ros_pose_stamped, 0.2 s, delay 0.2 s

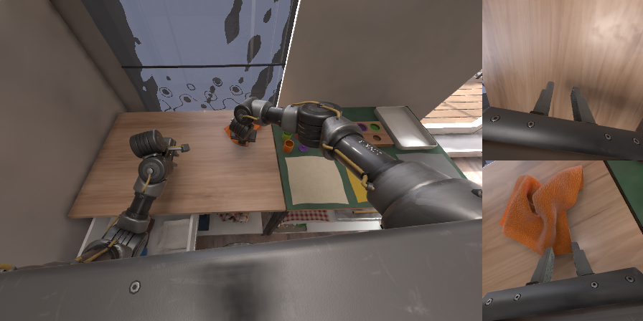R 666 -81 772, 44 -13 -89, -28 -96 0, 31. L 531 225 841, 34 -3 -94, -92 20 -34, 31. Base. Head -6 57. Camera 120 -7 1436, 54 -5 -84, -10 -99 0
right_pose: {position: {x: 0.6657, y: -0.0809, z: 0.7716}, orientation: {x: 0.963, y: -0.138, z: 0.232, w: 0.032}}
right_gripper: {position: 0.0314}
left_pose: {position: {x: 0.5308, y: 0.2254, z: 0.8412}, orientation: {x: -0.621, y: 0.765, z: -0.122, w: 0.124}}
left_gripper: {position: 0.0310}
base: {forward: 0.0000, left: 0.0000, turn_left: 0.000}
head: {pan: -0.100, tilt: 1.000}

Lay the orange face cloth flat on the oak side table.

right_pose: {position: {x: 0.6750, y: -0.0782, z: 0.7474}, orientation: {x: 0.962, y: -0.141, z: 0.231, w: 0.033}}
left_pose: {position: {x: 0.5309, y: 0.2253, z: 0.8412}, orientation: {x: -0.621, y: 0.765, z: -0.122, w: 0.124}}
